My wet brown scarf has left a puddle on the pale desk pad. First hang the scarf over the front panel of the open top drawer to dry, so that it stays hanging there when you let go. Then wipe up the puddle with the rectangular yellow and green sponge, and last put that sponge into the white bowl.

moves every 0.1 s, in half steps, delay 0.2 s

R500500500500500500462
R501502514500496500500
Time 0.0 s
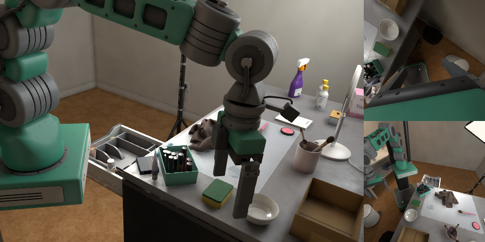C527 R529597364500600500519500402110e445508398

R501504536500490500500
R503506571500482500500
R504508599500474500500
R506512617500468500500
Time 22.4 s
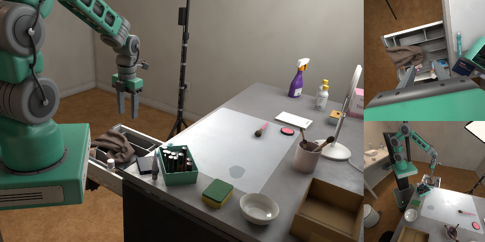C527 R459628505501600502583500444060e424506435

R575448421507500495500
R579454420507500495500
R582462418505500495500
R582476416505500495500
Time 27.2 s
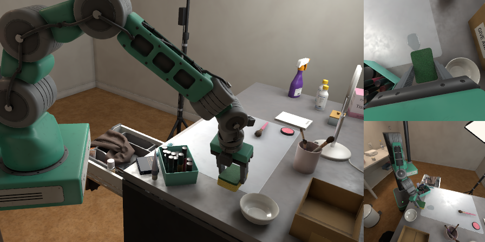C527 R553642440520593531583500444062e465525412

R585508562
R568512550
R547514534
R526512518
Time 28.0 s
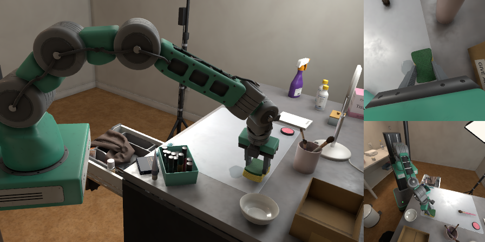C527 R572645454521593531583500444048e478539418

R500510502
R501522504
R499538508
R494544513
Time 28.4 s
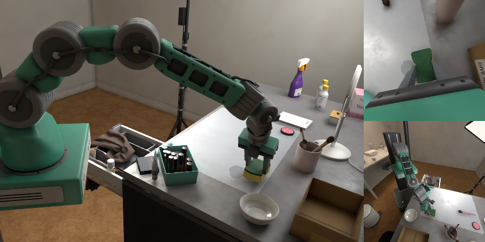C527 R572647454521593531583500444048e478540418

R478534522
R463516529
R447508534
R443508535
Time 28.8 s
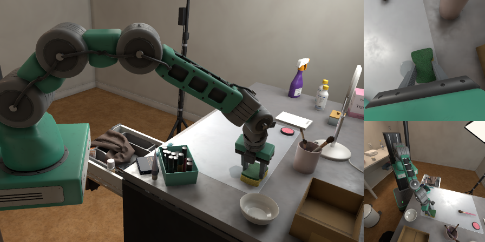C527 R569652458521593531583499444048e478541420

R445506535
R444506537
R444504537
R445504533
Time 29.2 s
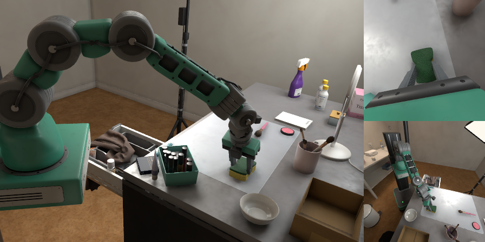C527 R559652465522593531583499444048e472535424

R452504517
R464506501
R492504481
R519506470500500502500
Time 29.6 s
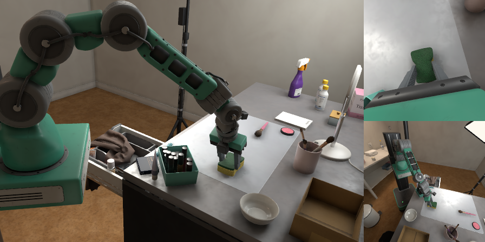C527 R551652469522593531583499444048e468531425

R542504462
R550504462
R554504461
R552504464
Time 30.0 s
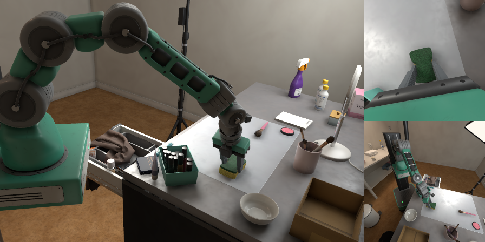C527 R557652463521593531583500445048e471534422

R550500462
R548494463
R540472462
R530454466
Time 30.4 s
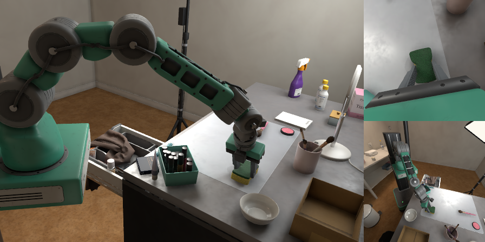C527 R566652456521593531583500444048e476539419

R521446472
R510460480
R506476489
hold
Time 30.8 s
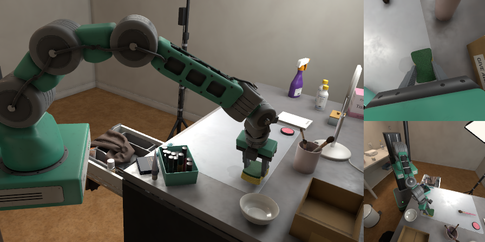C527 R571644450521593531583500444048e476537416

hold
hold
R497488482496500503500
R493472461489500506500
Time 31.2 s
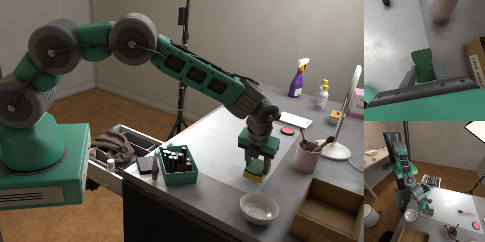C527 R571642450521593531583500444048e476537416

R487452431482500512500
R480444412477500517500
R476452393473500519500
R474468385470500522500
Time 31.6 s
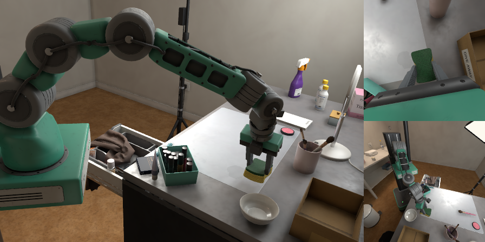C527 R569635439515596522583500444048e474533414

R473486379466500523500
R474496381466500523500
R478518404473500519500
R486538437480500514500
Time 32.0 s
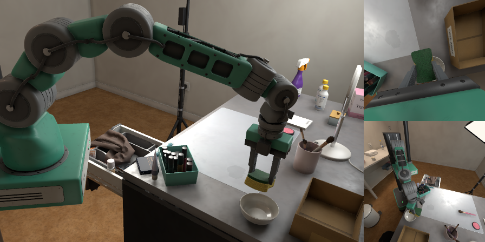C527 R564631416501600502583500445048e475532413

R494556469
R498560490
R502550500
R503538504
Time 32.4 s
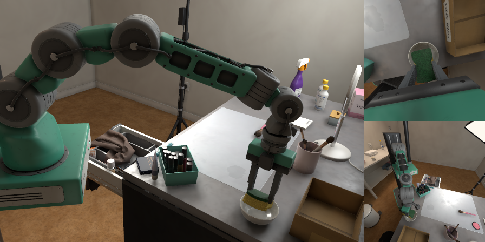C527 R562638408495600494583501445048e478537413

R503520504
hold
hold
hold
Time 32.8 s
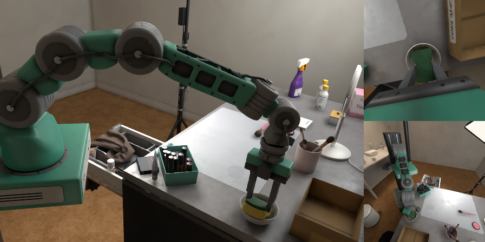C527 R562644409495600493583500445048e480541414

R500500500500500500526
hold
hold
hold
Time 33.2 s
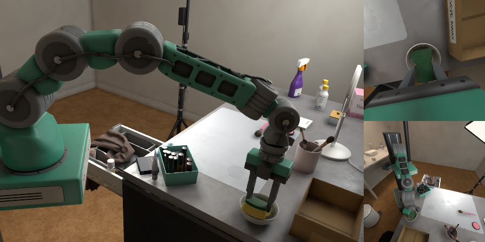C527 R562644409495600493583500445048e480541414

hold
hold
hold
hold
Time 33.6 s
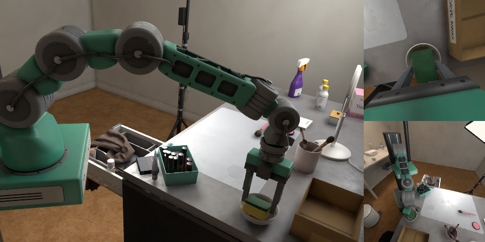C527 R562644409495600493583500445074e480541414

R500498500
R500486500
R500468500
R498444498
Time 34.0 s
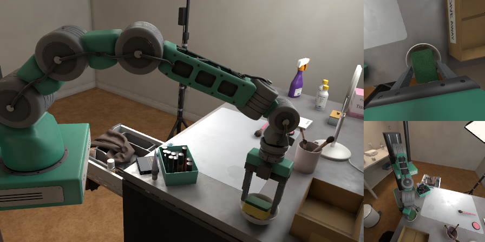C527 R562644409495600493583500445074e480540414

R492428499
R482418499
R470414502
R458414502
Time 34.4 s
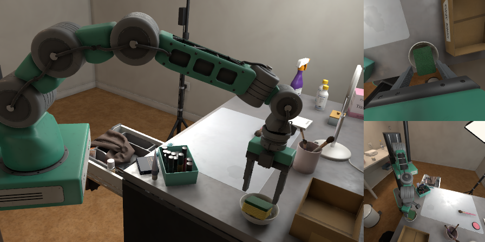C527 R561631409496600493583500445074e476533414

R449416501
R453430501
R464448501
R480474500
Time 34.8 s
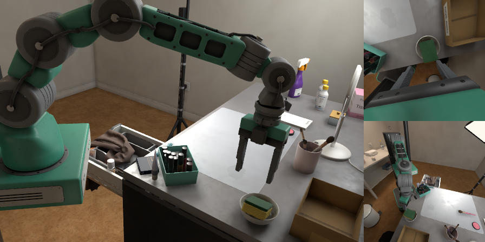C527 R552615409496600493583499445074e466521414

R492490499
hold
hold
hold
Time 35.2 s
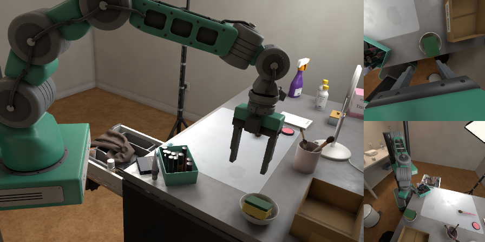C527 R550612409496600493583500445074e463519414

hold
hold
hold
hold
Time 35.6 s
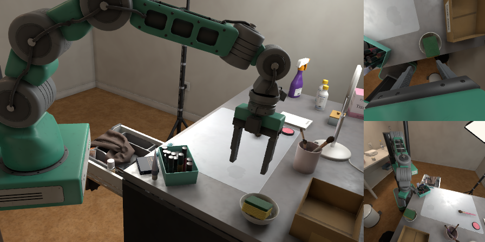C527 R550612409495600493583500445074e464519414

hold
hold
hold
hold
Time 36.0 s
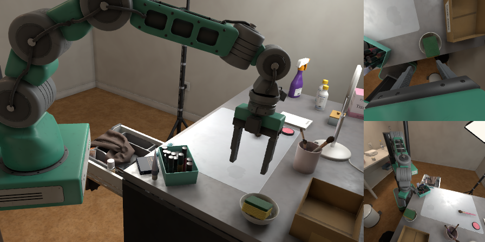C527 R550612409495600493583500445074e464519414

hold
hold
hold
hold
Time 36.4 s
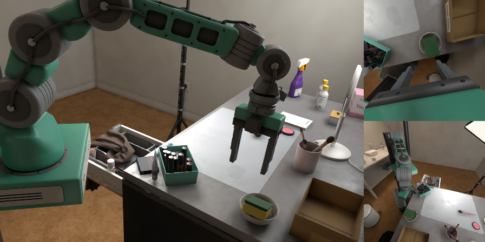C527 R550612409495600493583500445074e464519414

hold
hold
hold
hold
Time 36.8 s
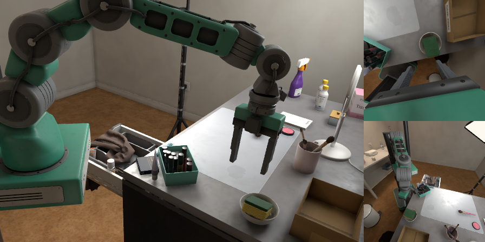C527 R550612409495600493583500445074e464519414

done
